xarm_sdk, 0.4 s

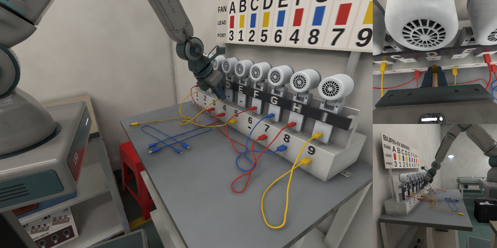R 646 150 921, 56 9 -82, 16 -99 0, 11. Camera 310 -468 1173, 26 85 -46, 94 -32 -7
arm.set_servo_cartesian([646.4, 149.6, 921.2, 180.0, -34.7, 9.5])
arm.set_gripper_position(87)

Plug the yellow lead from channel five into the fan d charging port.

arm.set_servo_cartesian([655.6, 152.4, 922.5, 180.0, -34.7, 9.5])
arm.set_gripper_position(0)
